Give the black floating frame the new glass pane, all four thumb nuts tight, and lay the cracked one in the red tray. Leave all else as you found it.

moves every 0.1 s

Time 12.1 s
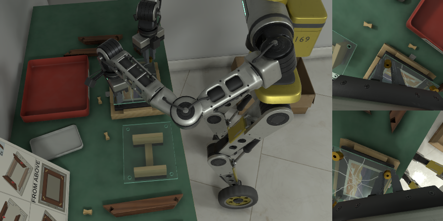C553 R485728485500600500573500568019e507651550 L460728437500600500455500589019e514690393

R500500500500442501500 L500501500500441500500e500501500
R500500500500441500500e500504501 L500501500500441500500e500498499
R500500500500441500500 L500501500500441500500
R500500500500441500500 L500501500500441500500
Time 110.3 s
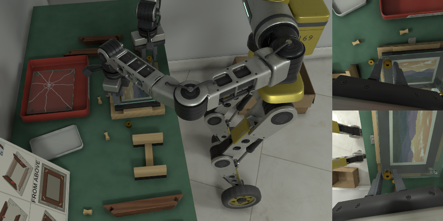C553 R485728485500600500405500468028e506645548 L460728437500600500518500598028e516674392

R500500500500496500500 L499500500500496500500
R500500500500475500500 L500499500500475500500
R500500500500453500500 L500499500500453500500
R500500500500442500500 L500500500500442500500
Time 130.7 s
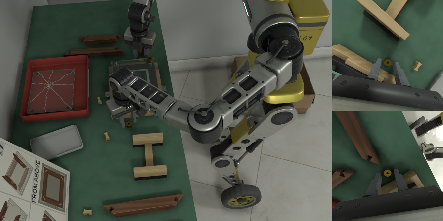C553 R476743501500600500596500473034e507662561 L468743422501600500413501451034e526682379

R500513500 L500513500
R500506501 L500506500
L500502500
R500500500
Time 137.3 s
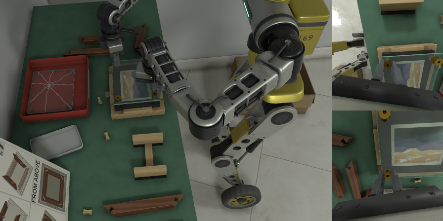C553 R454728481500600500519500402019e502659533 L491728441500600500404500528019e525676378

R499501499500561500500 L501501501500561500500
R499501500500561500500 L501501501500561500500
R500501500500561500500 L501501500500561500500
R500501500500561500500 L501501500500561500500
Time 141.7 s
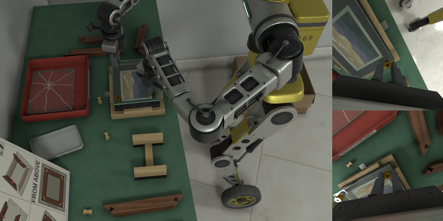C553 R454728481500600500527500596019e502664535 L491728441500600500573500432019e526680378

R500500500500561500500 L500500500500561500500
R500500500500561500500 L500500500500561500500
R500500500500561500500 L500500500499561500500
R500500500500561500500 L500500500499561500500
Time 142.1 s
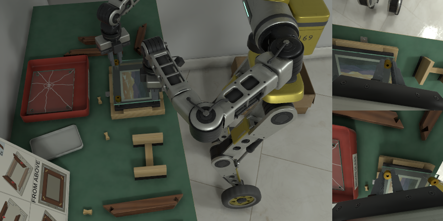C553 R454728481500600500592500540019e502662534 L491728441500600500493500400019e526679378

R500500500500561500500 L500500500499561500500
R500500500500561500500 L500500500500560500500
R500500500500561500500 L500500500500560500500
R500500500499561500500 L500500500500561500500e500493498
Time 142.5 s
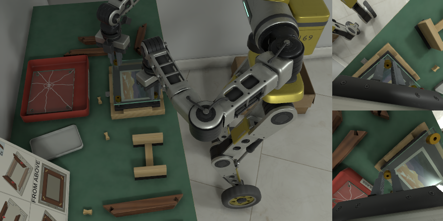C553 R454728481500600501588500453019e502661534 L491728441500600500418500443019e525677378

R500500500499560500500 L500500500500561500500
R500500500500560500500e501493498 L500500500500561500500
R500500500500561500500 L500500500500561500500
R500500500500561500500 L500500500500561501500
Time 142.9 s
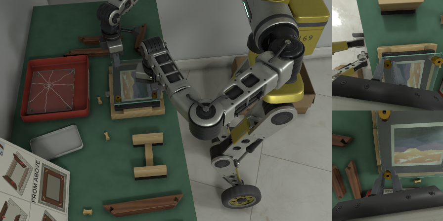C553 R454728481500600500530500405019e502659533 L491728441501600500402500517019e525675378

R500500500500561500500 L500500500500560501500
R500500500500561500500 L500500500500560500500
R500500500500561500500 L500500500500561500500
R500500500500560500500 L500500500500561500500
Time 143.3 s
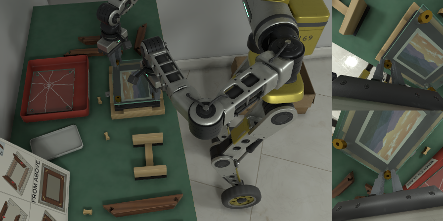C553 R454728481500600500444500417019e502658533 L491728441500600500451500587019e525675378

R500500500500560500500 L500500500500561500500
R500500500500561500500 L500500500500561500500
R500500500500557500510 L500500500500557500510
R500500500500536500509 L500500500500536500509
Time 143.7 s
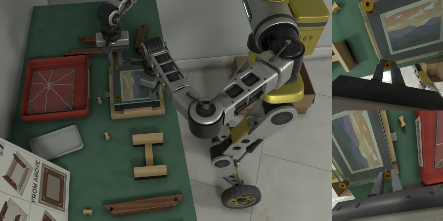C553 R454728481500600500400500490019e502656532 L491728441501600500537500593019e525674378

R500500500500514500500
L500500500500502500500
hold
hold
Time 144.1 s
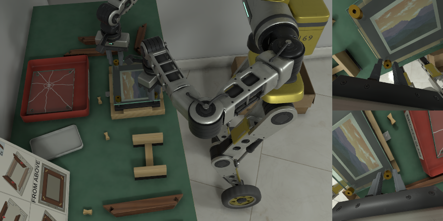C553 R454728481500600500401500512028e503656532 L491728441501600500556500583028e525674378

R500500500500475500500 L500500500500475500500e499497501
R500500500500450500500 L500500500500450500500
R500500500500440500500 L500500500500440500500
R500500500500439500500e500502502 L500500500500440500500
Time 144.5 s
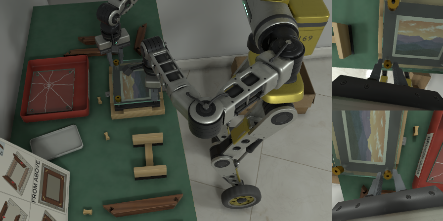C553 R454728481500600500410500457028e502657532 L491728441500600500503500600028e525674377

R500500500500439500500 L500500500500439500500
R500500500500439500500 L500500500500439500500
R500500500500440500500 L500500500500440500500
R500500500500440500500 L500500500500440500500
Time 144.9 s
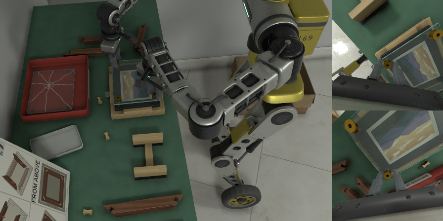C553 R454728481500600500488500401028e502659533 L491728441500600500417500556028e525675378

R500500500500439500500 L500500500500439500500
R500500500500439500500 L500500500500439500500
R500500500500439500500 L500500500500439500500
R500501500500439500500 L500500500500439500500e500500500
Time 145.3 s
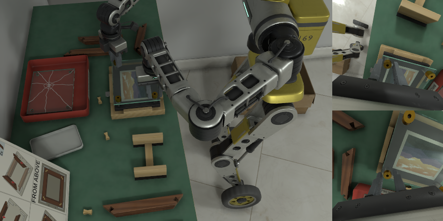C553 R454728481500600500570500429028e502661533 L491728441500600500404500470028e525677378

R500500500500439500500 L500500500500439500500
R500500501500440500500 L500500500500440500500
R500500500500440500500 L500501500500440500500
R500500500500439500500 L500500500500439500500
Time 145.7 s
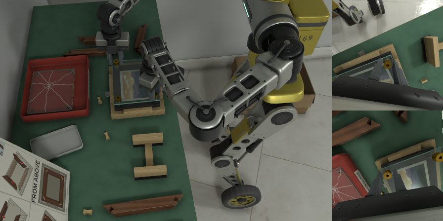C553 R454728481500600500600500498028e502662534 L491728441500600500452500412028e525678378

R500500500500439500500 L500500500500439500500
R500500500500439500500e500499500 L500500500500439500500
R500500500500440500500 L500500501500439500500
R500500500500440500500 L500500500500440500500
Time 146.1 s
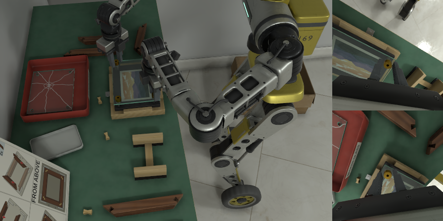C553 R454728481500600500555500583028e502663534 L491728441500600500549500413028e526680378

R500501500500439500500 L500500500500440500500
R500500500500439500500 L500500500500439500500e500502501
R500500500500439500500 L500500500500439500500
R500500500500443500472 L500500500500443500472
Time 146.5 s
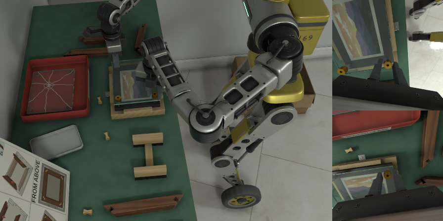C553 R454728481500600500470500595027e502664535 L491728441500600500598500483027e526681378

R500500500500464500500 L500500500500464500500
hold
R500500500500498500500 L500500500500498500500
R500500500500504500500 L500500500500504500500
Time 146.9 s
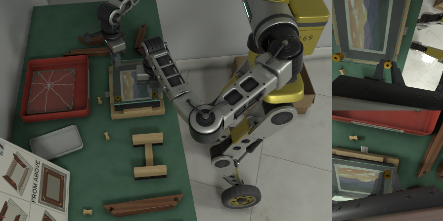C553 R454728481500600500451500587019e502664535 L491728441500600500600500504019e526682378

R500500500500525500500 L500500500500525500500
R500500500500547500500 L500500500500547500500
R500500500500558500500 L500500500500558500500
R500500500500560500500 L500500500500561500500
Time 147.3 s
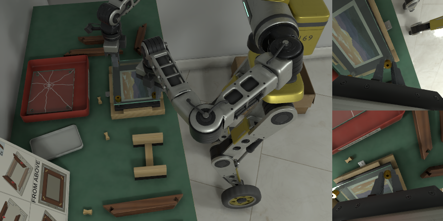C553 R454728481500600500505500600019e502664535 L491728441500600500586500450019e526681378

R500500500500561500500 L500500500500561500500
R500500500500561500500 L500500500499561500500
R500500500500561500500e500493497 L500500500499561500500
R500500500500561500500 L500500500500561500500
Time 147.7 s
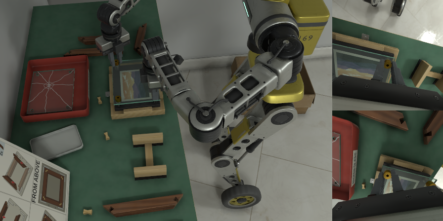C553 R454728481500600500587500549019e502663534 L491728441500600500504500400019e526679378

R500500500500561500500 L500500500500560500500e500493498
R500500500500561500500 L500500500500560500500
R500500500500561500500 L500500500500561500500
R500500500500561500500 L500500500500561500500
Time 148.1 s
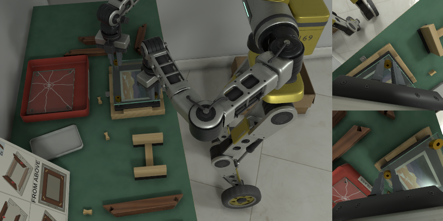C553 R454728481500600501593500463019e502661533 L491728441500600500425500434019e525677378

R500500500500560500500 L500500500500561500500
R500500500499560500500 L500500500500561500500
R501500500499561500500 L500500500500561500500
R501500500500561500500 L500500500500560501500
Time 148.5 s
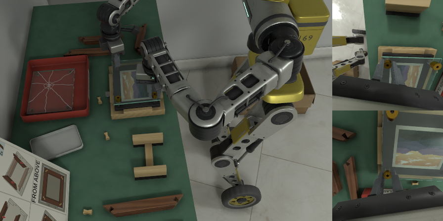C553 R454728481500600500540500409019e502660533 L491728441501600500400501507019e525676378

R501500500500561500500 L500500500500560501500
R501500500500561500500 L500500500500561500500
R500500500500560500500 L500500500500561500500
R500500499499560500500 L500500500500561500500e499494500
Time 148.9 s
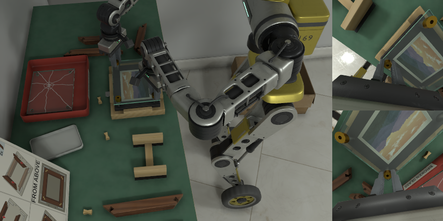C553 R454729481500600500445500417019e502659533 L491728441501600500451500587019e525675378

R500500499499561500500 L500500500500561501500
R500500499499561500500e501493498 L500500500500561501500
R500500499499561500500 L500500500500561500500
R500500499500557500510 L500500500500557500510
